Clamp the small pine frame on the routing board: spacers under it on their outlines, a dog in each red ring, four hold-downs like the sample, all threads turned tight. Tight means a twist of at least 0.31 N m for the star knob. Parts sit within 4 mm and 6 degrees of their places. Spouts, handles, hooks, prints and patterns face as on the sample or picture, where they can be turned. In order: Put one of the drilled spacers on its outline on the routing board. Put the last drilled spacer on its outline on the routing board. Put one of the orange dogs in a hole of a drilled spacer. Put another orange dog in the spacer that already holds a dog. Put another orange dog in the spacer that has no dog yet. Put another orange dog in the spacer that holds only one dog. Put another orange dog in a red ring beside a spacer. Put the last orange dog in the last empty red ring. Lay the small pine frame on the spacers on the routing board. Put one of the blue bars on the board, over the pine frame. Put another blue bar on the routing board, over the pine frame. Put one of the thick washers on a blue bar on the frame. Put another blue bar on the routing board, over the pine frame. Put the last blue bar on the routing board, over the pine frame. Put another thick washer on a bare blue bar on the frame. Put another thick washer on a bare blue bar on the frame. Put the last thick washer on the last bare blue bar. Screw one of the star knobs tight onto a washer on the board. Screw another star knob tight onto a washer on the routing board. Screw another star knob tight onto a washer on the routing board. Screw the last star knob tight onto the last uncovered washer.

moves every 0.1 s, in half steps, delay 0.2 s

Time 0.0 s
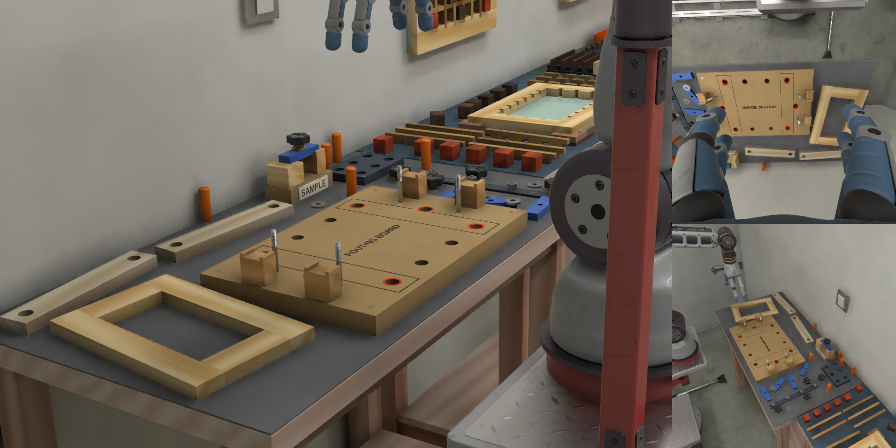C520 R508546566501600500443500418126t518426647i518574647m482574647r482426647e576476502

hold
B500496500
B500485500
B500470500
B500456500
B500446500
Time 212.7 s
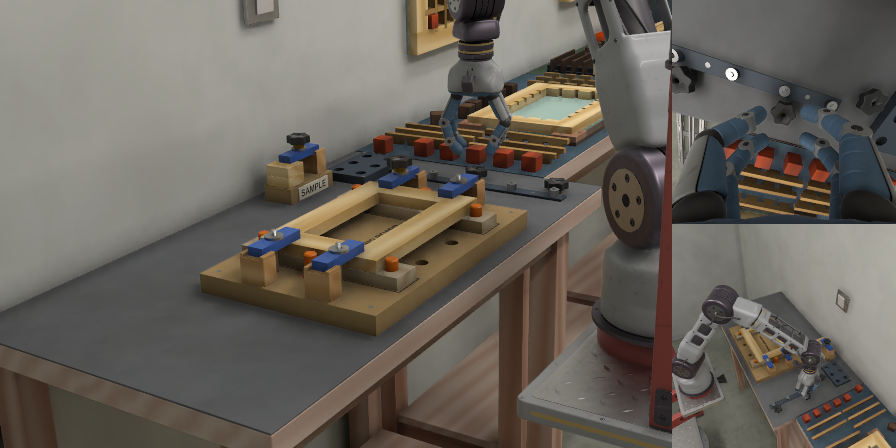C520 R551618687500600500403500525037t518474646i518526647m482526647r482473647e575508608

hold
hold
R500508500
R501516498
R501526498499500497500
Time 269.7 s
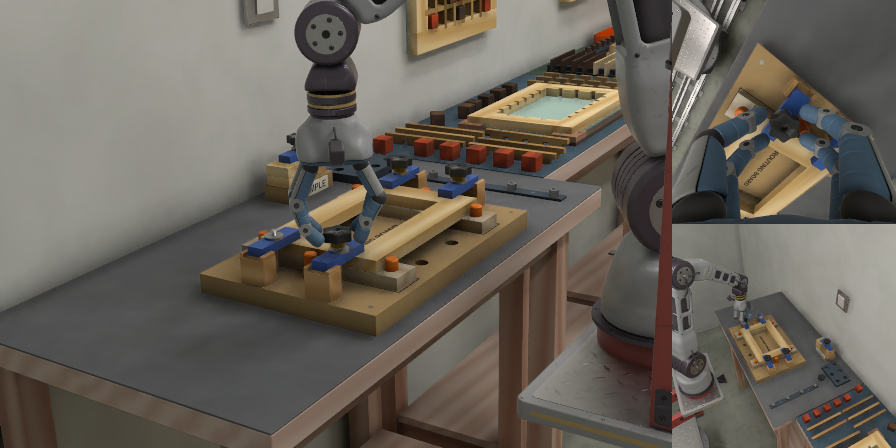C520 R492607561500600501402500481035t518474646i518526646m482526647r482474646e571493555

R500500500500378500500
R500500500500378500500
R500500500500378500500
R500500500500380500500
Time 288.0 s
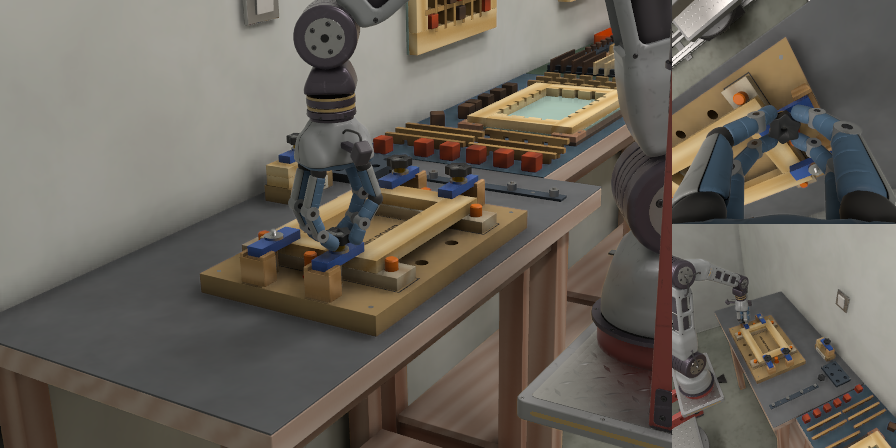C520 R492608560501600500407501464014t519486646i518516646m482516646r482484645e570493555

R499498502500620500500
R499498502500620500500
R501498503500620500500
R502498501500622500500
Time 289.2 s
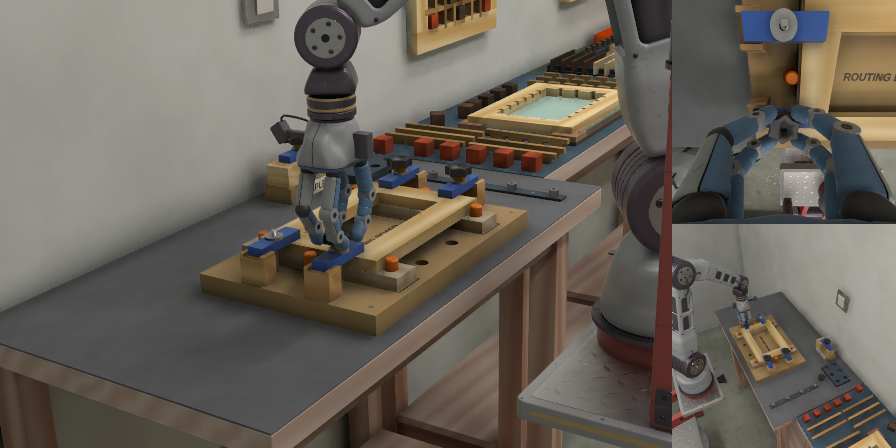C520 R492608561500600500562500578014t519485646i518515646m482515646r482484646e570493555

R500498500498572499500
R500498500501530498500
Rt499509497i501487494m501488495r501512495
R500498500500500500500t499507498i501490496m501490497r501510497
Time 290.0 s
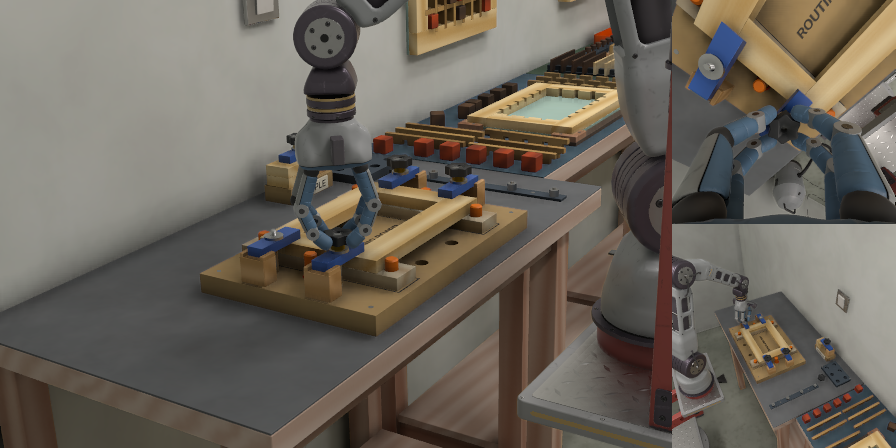C520 R492608561501600500599499513015t519485646i518516646m482516646r482483646e570493555

R500500500500466500500t500499500m500501500r500499500
R500500500500434500500i500501499
R500498500500404500500t500497500i500503500m500503500r500498500
R500500500500390500500t500492500i500507500m500508500r500493500
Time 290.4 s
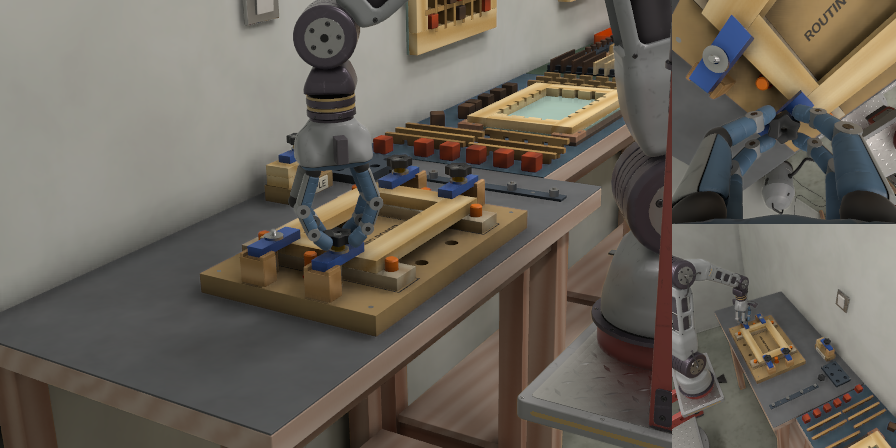C520 R492608561501600500596499527018t519483646i518518646m482517646r482482646e570493555

R500500500499386502500t500490500i500508500m500510500r500490500
R500500500499386502500i500505500m500507500r500494501
R502500501500386500500t500498500m500502500r500498500
R500500500500386500500r500501500
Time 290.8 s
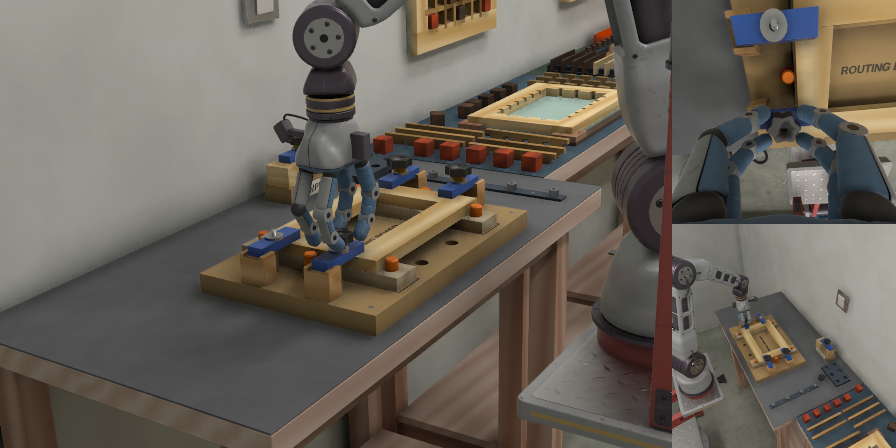C520 R492608560501600500553500585031t519476646i518523646m482524646r482476646e570493555

R500500500500386500500
R500500500500386500500
R500500500500386500500
R500500500500386500500
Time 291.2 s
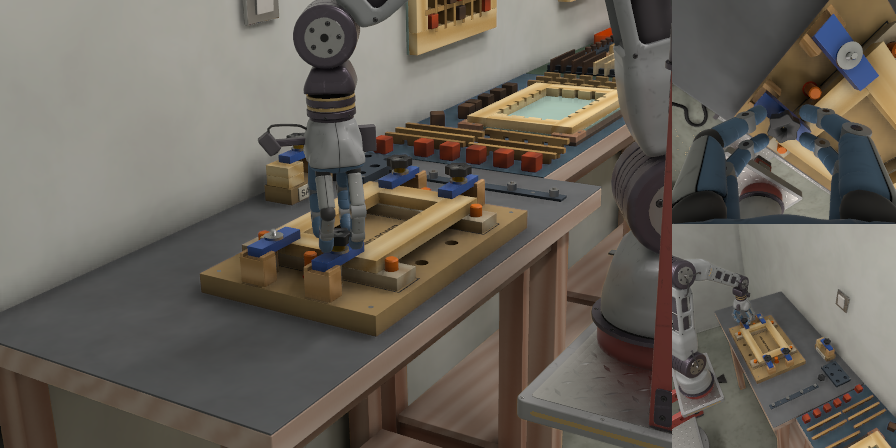C520 R492608561501600500473500596035t519474646i518525646m482526646r482474646e570493555

R500500500500386500500
R500500500500386500500
R500500500500386500500
R500500500500386500500
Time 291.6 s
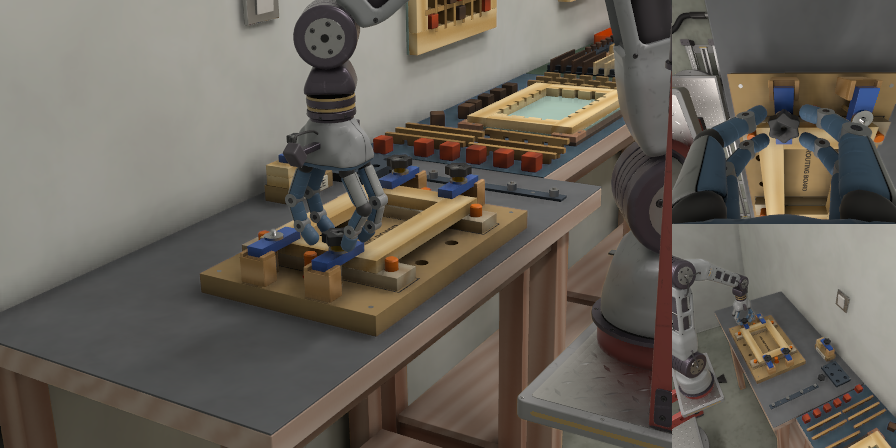C520 R492608561501600500411501545035t519474646i518525646m482526646r482474646e570493555

R500500500500386500500
R500500500500386500500
R500500500500386500500
R500500500500386500500
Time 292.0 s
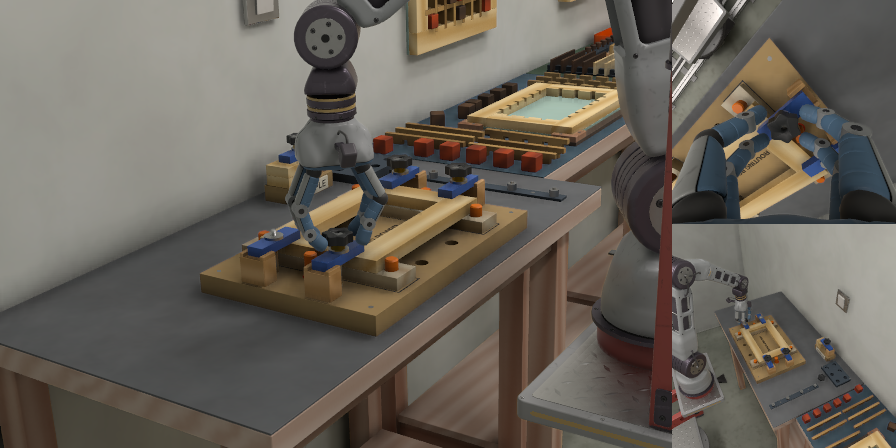C520 R492608561501600501406501465035t519474646i518525646m482526646r482474646e570493555

R500500500500386500500
R500500500500386500500
R500500500500394500500
R500500500500432500500
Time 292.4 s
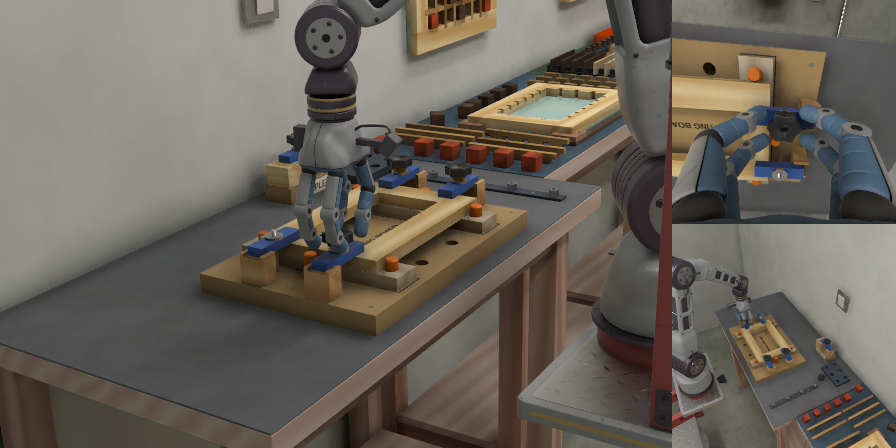C520 R492608561500600500453500412035t519474646i518525646m482526646r482474646e570493555

R500500500500474500500
hold
R500500500500500500500
hold
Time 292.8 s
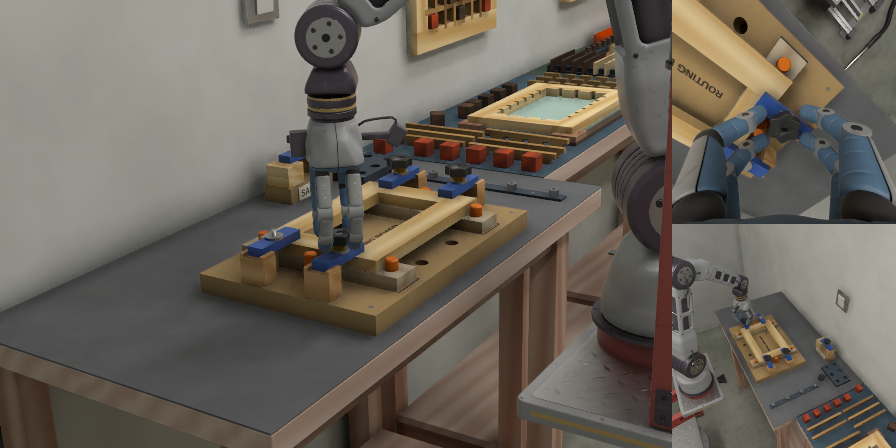C520 R492608561500600500512500401035t519474646i518525646m482526646r482474646e570493555

Rt500501500i500499500m500499500
R500500500500504500500t500504500i500495500m500495500r500504500
R500500500500510500500t500508500i500492500m500492500r500508500
R500500500500526500500t500510500i500490500m500489500r500510500
R500500500500544500500t499502500i500499500m500499500r500502500
R500500500500572500500t499502499i500494498m500494498r500505498
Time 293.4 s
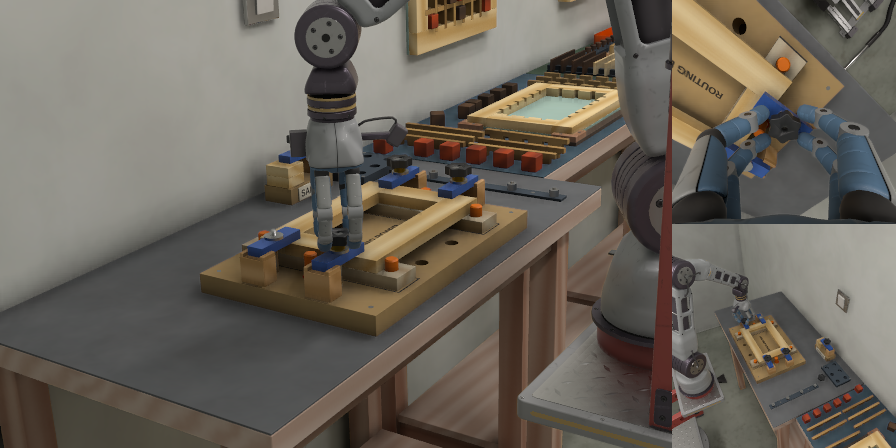C520 R492608561500600500509500400027t519478646i518521646m482522647r482477646e570493555

R500500500500596500500t500506497i500489495m500489495r500509496
R500500500500610500500t500510496i500485494m500484494r500514495
R499500502500612500500
R499498502500612500500t500507497
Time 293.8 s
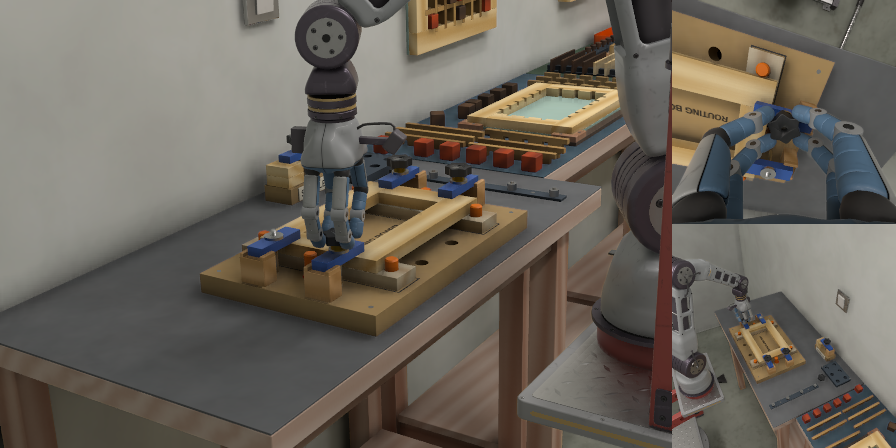C520 R492608560500600500461500408017t518483646i518516646m482517646r482483645e570493555

R499498502498614499500
R500498500500614500500m500487495
R500498500500612500500
R501498503500612500500
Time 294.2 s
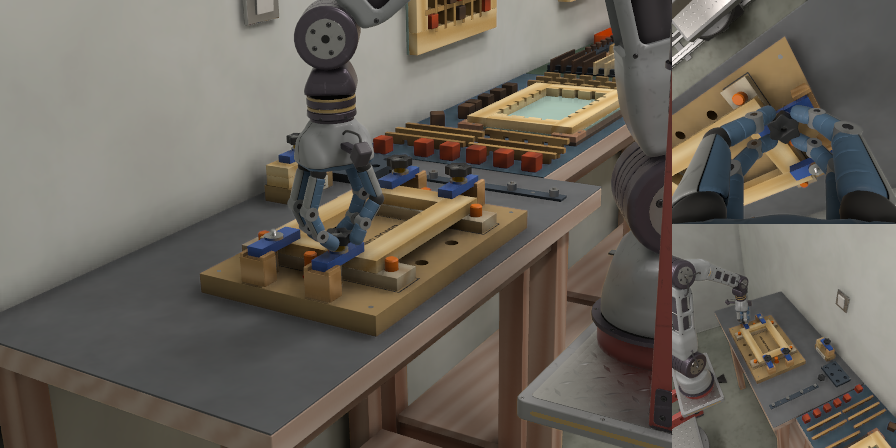C520 R492608560501600500406501465015t519484645i518515645m482516645r482484645e570493555

R501498503500614500500t500504499i500493498m500492498r500507498
R502498501500614500500i500492497m500492497
R500498500500612500500t500506498i500490497m500490496r500509497
R500500500500612500500t500508497i500489496m500487495r500511496
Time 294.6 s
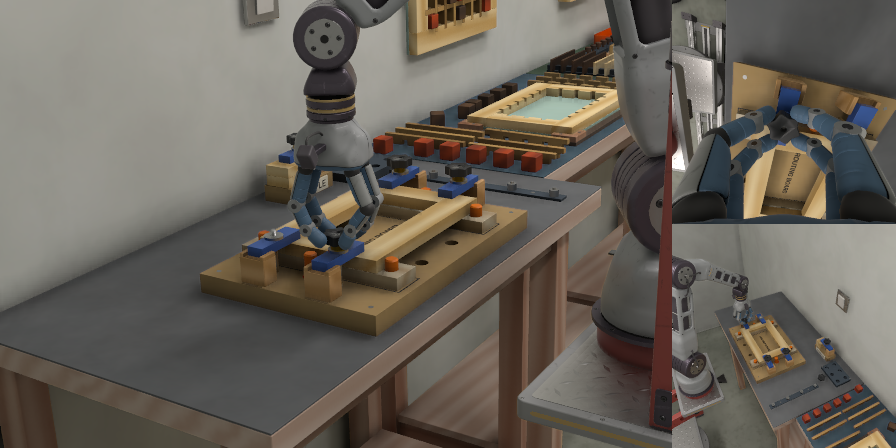C520 R492608561501600500410501544016t519483645i518515645m482516646r482484645e570493555

R502498501500614500500i500489496
R502498501500614500500
R502498501500610500500
R500498500500584500500t499510497i500487495m500485494r500513495
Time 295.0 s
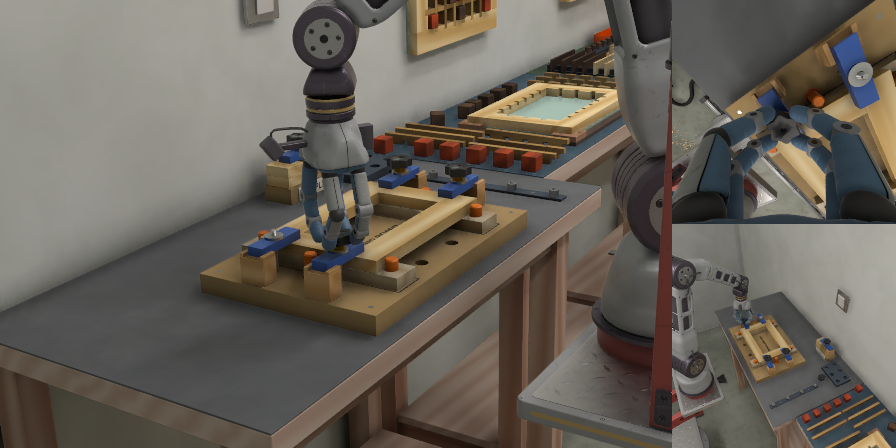C520 R492608561501600500470500595015t519483645i518514645m482516646r482484645e570493555

R500500500500470500500
hold
Rr500514495
hold
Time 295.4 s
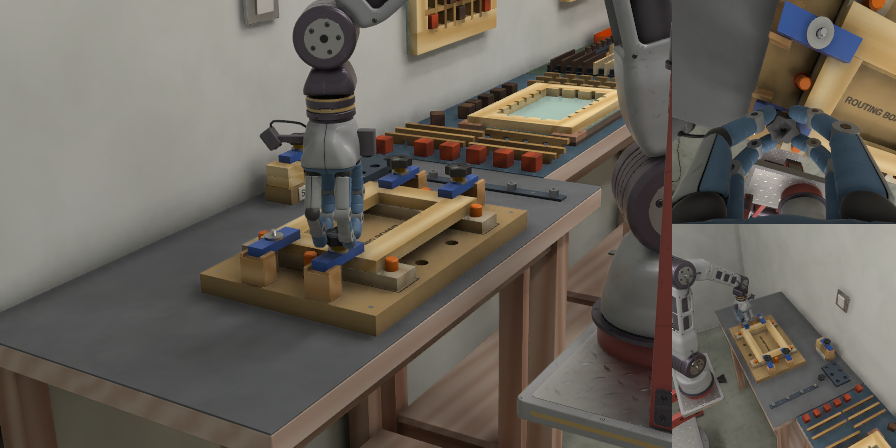C520 R492608561501600500509500600013t519485645i518514645m482515645r482484645e570493555

hold
R500500500500506500500t498509496i500483493m500484493r500518493
R500500500500516500500t498511495i500480491m500481491r500520491
R500500500500530500500t498512495r500521491
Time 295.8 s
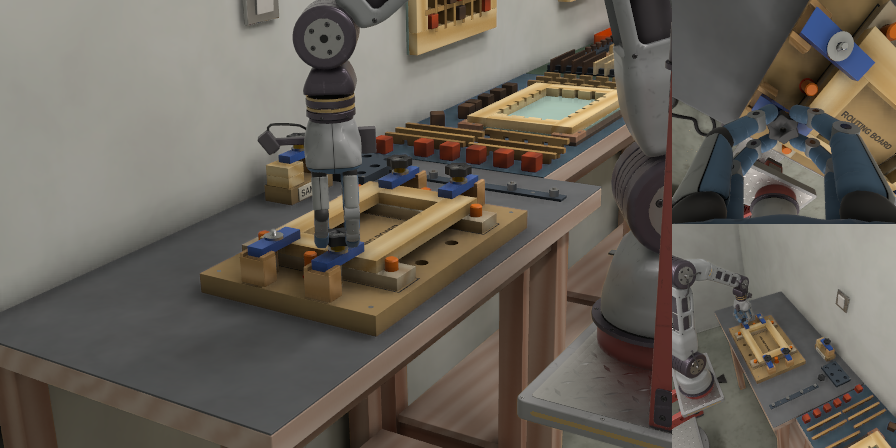C520 R492608561501600500497500600012t520486645i518514645m482514645r482483645e570493555

R500500500500542500500m500480491
R500500500500550500500
R500500500500550500500
R500500500500532500500
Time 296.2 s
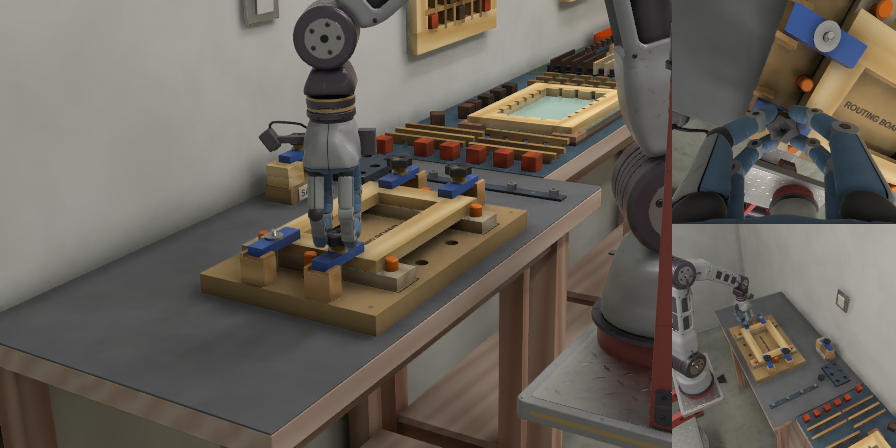C520 R492608561501600500517500599011t520486645i518513645m482514645r482485645e570493555

R498500499501514498500
hold
hold
R500498500t499510496i500486494m500484494r500514495
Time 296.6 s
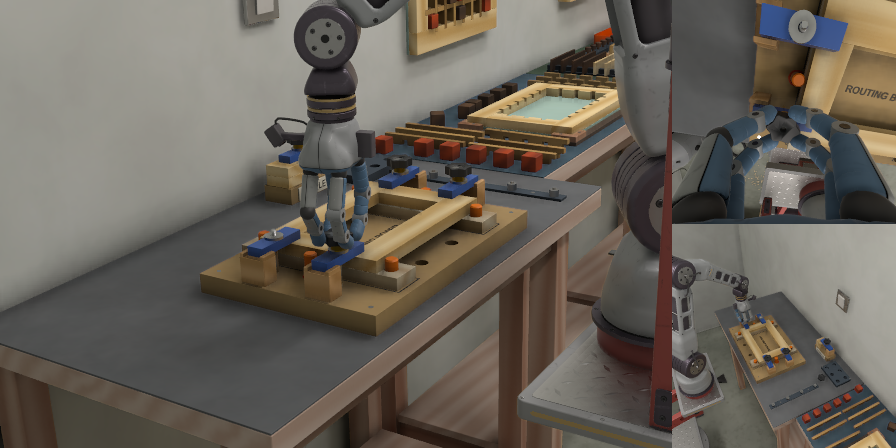C520 R492608561501600500538500593012t519485646i518513645m482514645r482485645e570493555

Rt500503498i500495498m500494498r500505498
Rt500499500i500501500m500500499r500500499
Rm500500499r500499500
Ri500501500m500500499
R500496500t500499500i500501500r500499500
R500482500t500498500i500503500m500502500r500496500
R500464504500502500500t500493500i500510500m500507500r500491500
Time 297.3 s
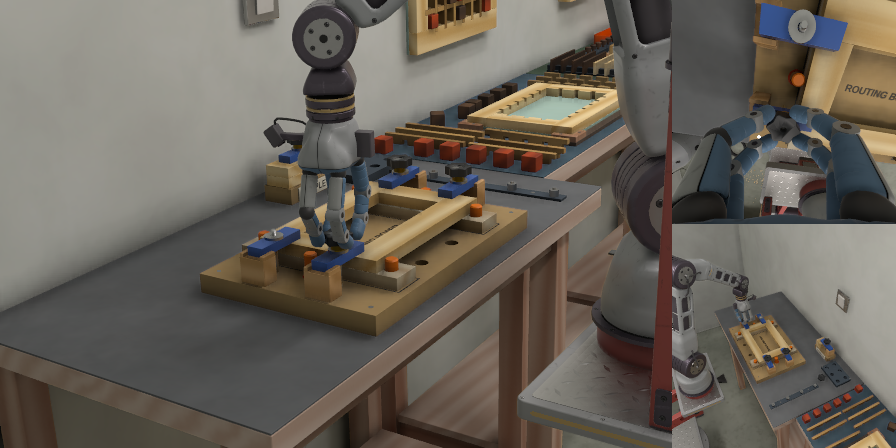C520 R492608561501600500538499593015t519483646i518514645m482517646r482484645e570493555

R503448533499496502500t499490500i500513500m500510500r500488500
R505452566500484500500t499493501m500507501r500492501
R507468592500464500500t499498501i500504501m500503501r500497501
R508486604500446500500
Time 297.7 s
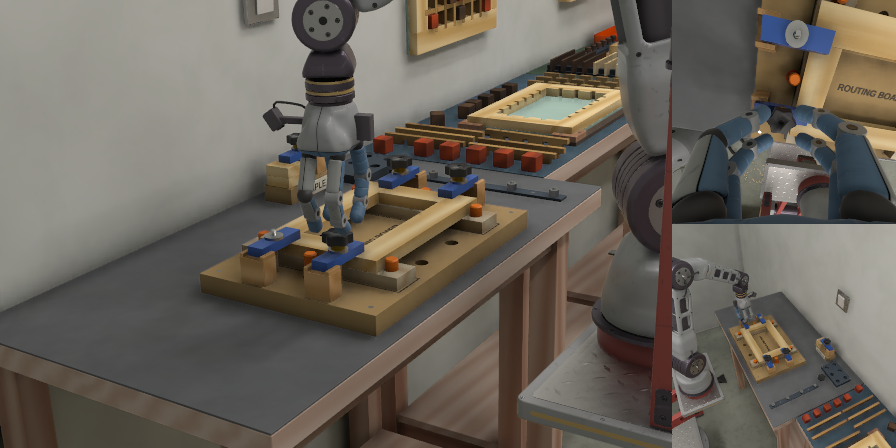C520 R492602563501600500537500593030t519476646i518522646m482523646r482477646e573492555

R509496609500436500500
R508500607503430499500r500501500
R508500604502428501500
R509500602502428501500
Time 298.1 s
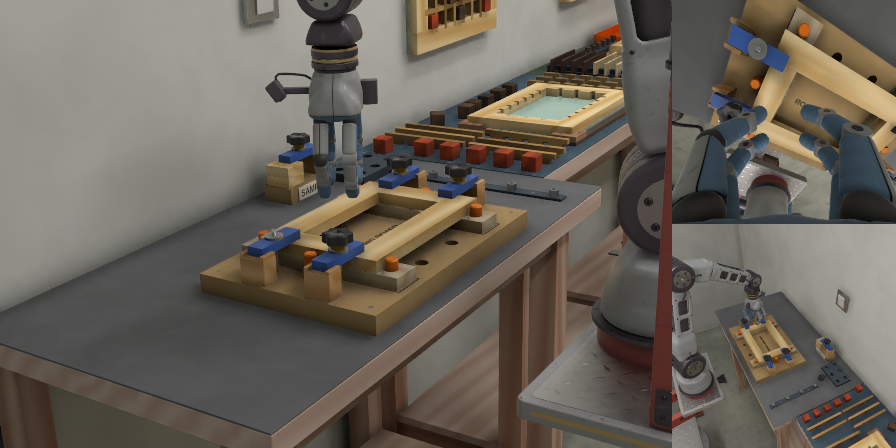C520 R493597584501600499503501600036t518474647i518527647m482526647r482473646e574492559

R509500602500430500500
R508500604503428499500
R508500604503428499500
R511500601502428501500
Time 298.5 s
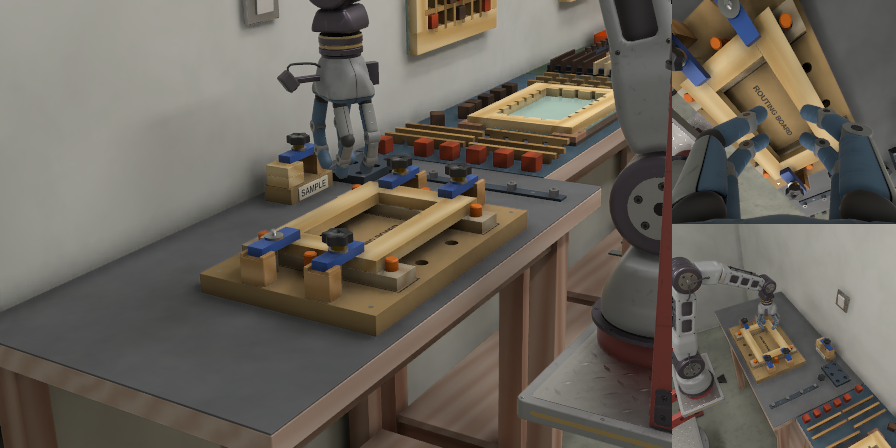C520 R495597605501600499454501589036t518474647i518526647m482526647r482474646e570494565

R516504602500430500500
R518506601500430500500
R521508600502428501500
R526510600502428501500
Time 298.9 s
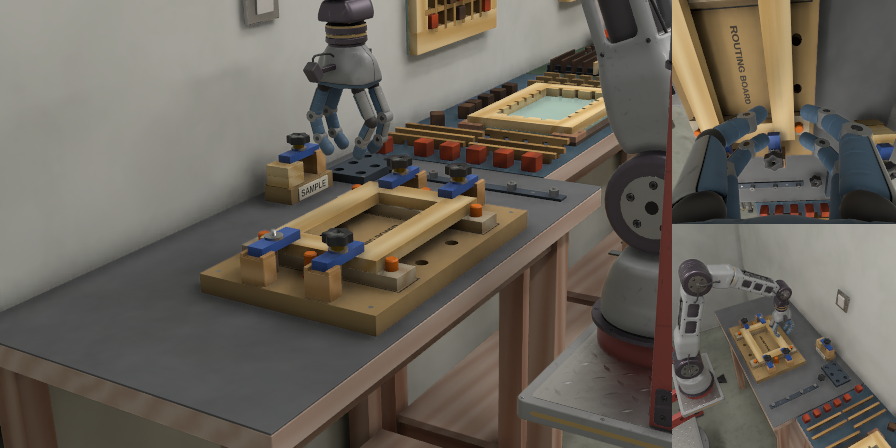C520 R498597627501600499416501554036t518474647i518526647m482526647r482474646e565496575

R531512598503428499500
R532516597501428498500
R533516595500428500500
R534516598502430501500
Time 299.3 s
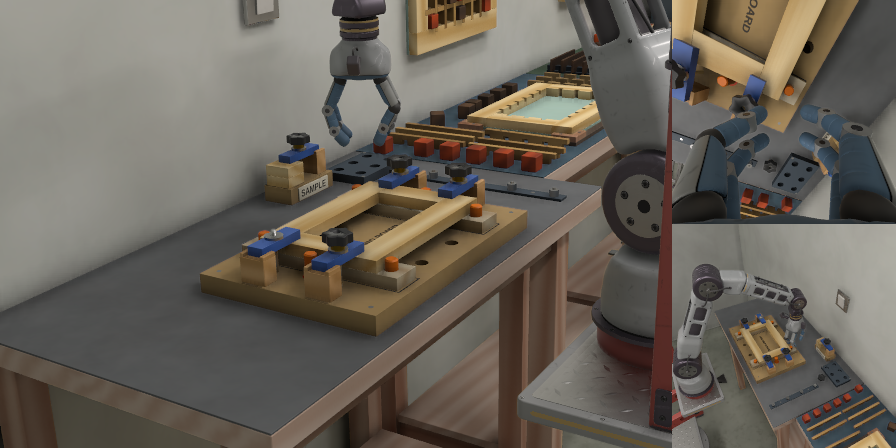C520 R503599648500600499400500505036t518474647i518526647m482526647r482474646e562500585

R535514596502430501500
R535516596503430499500
R536522599503430499500
R534530598500436500500
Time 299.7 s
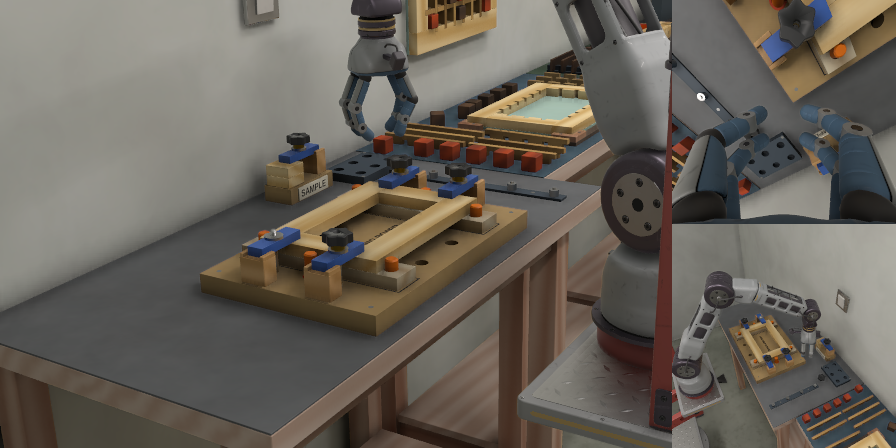C520 R510603669500600499410500455036t518474647i518526647m482526647r482474646e561506598

R527550580500452500500
R521566559502468501500
R511562531503484499500
R503548511
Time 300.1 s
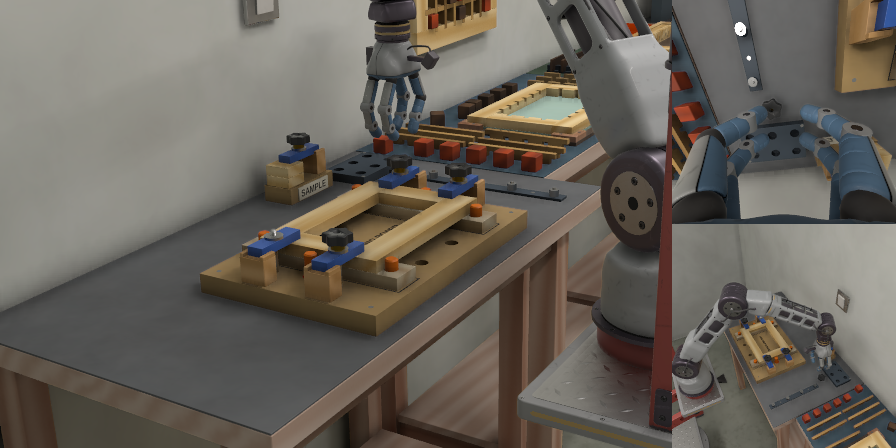C520 R517609688500600499438499421036t518474647i518526647m482526647r482474646e560514611

R498524499
R499510497500500500500
hold
R500500500
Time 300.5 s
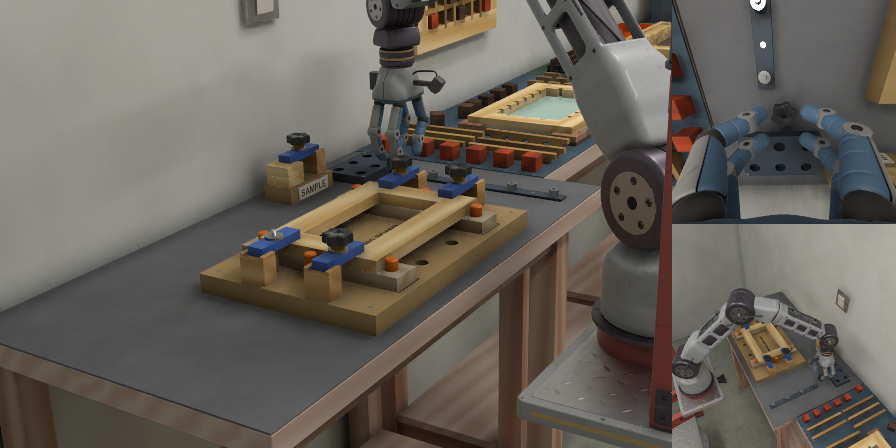C520 R518620692501600500444500417036t518474647i518526647m482526647r482474646e559518616

R500502500500498500500
R500514500500484500500
R500528500500472500500
R500536500499476502500
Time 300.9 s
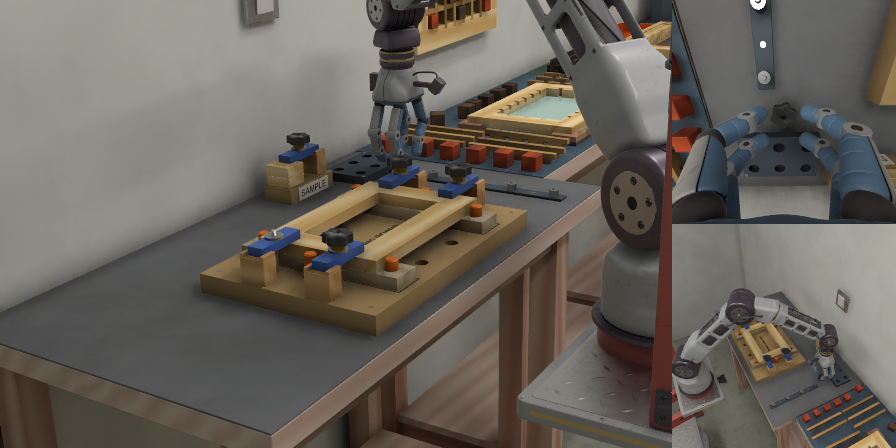C520 R518620692501600500446500416036t518474647i518526647m482526647r482474646e559518616

R500532500501486503500
R500520500502494501500
hold
R500502500
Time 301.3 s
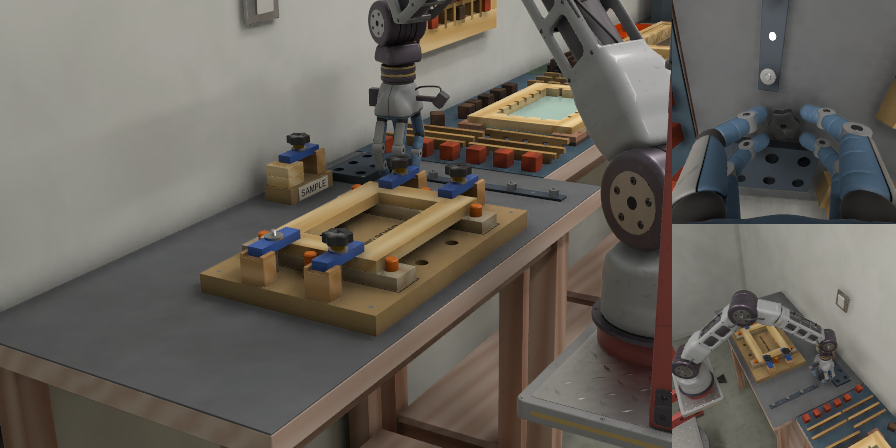C520 R518627692500600500459500409036t518474647i518526647m482526647r482474646e558520618

hold
Rt500503500i500498500m500498500r500501500
R500502500t500506500i500495500m500495500r500505500
Rt500509500i500491500m500492500r500508500
R500502500t500506500i500489500m500490500r500511500
Rt500506500i500495500m500495500r500506500
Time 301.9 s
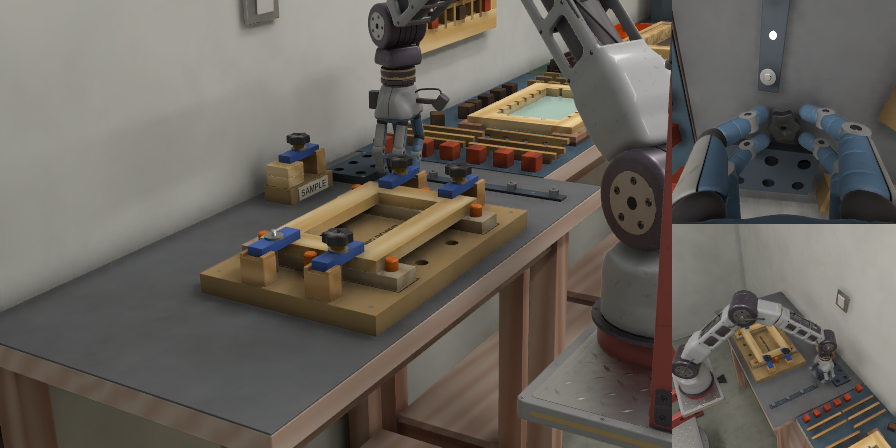C520 R518627692500600500459500409031t518477647i518525647m482524647r482475646e558520618

Rt500503500i500495500m500495500r500505500
Rt500504498i500495498m500496498r500504498
Rt500508497i500488496m500489496r500510496
Rt500512495i500483493m500483493r500516494
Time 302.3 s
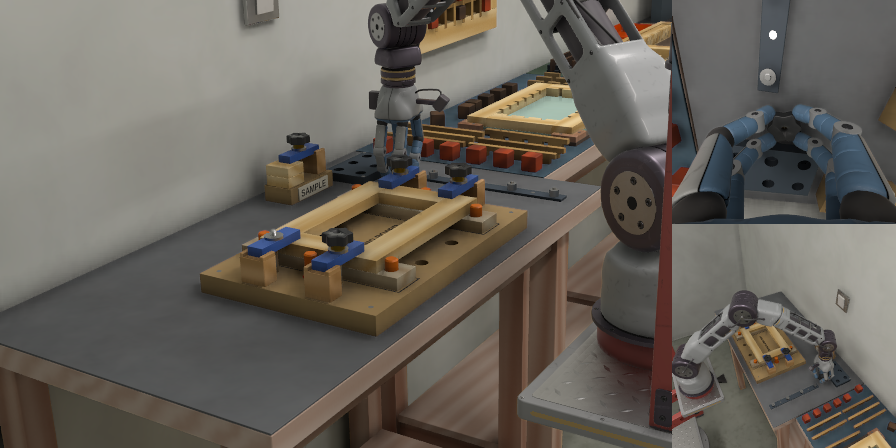C520 R518628692500600500459500409018t518483648i518518647m482518647r482483647e558521618

Rt500512495i500483493m500483493r500516494
hold
R499492497
R498482492m500485494
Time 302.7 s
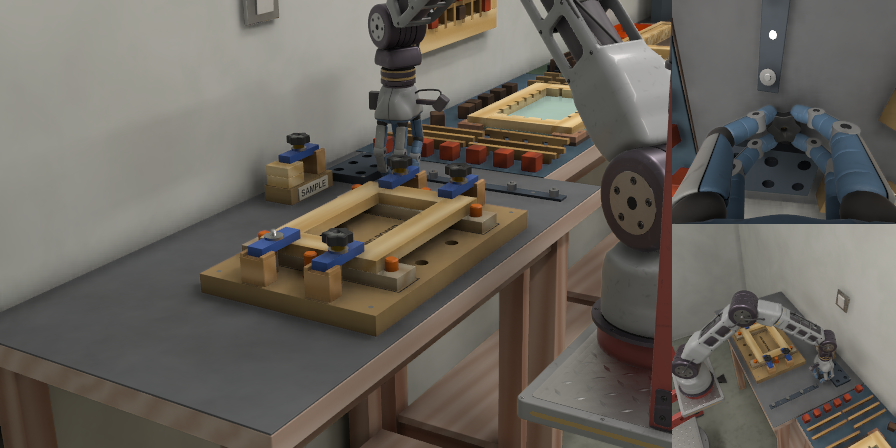C520 R518628692500600500459500409014t519485646i518515646m482516646r482485646e558521618

R486472475500498500500
R472468455500494500500
R458462434500484500500
R451462419500476500500
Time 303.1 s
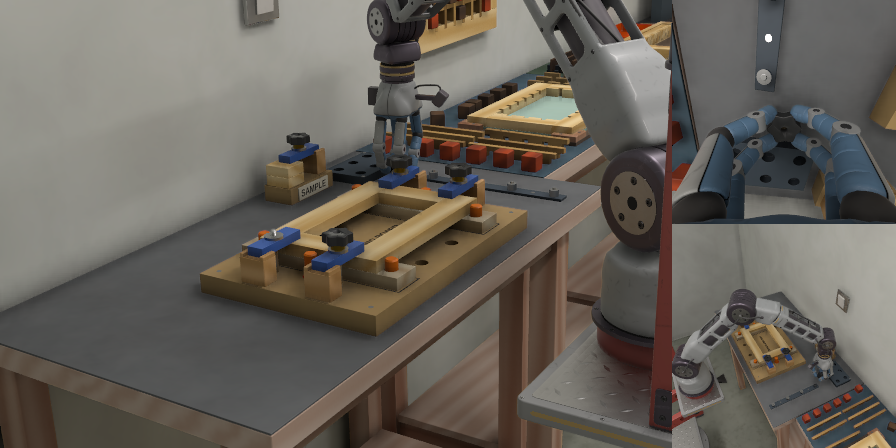C520 R517625690500600500459500409014t519485646i518515646m482516646r482485646e558519616

R446460410500466500500
R445462409498460499500
R445462409498456499500
R445462409500456500500
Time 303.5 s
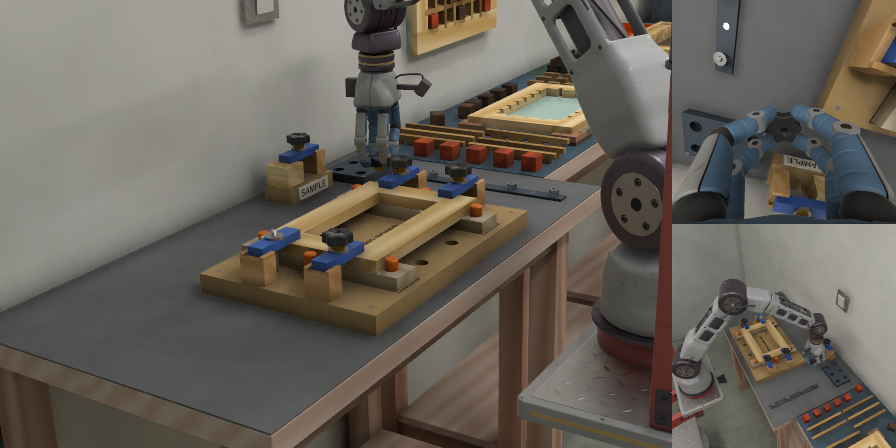C520 R509618676500600500471500404014t519485646i518515646m482516646r482485646e556511605

R445462407500456500500
R447464408498456499500
R451466405497454501500
R455468403499454502500
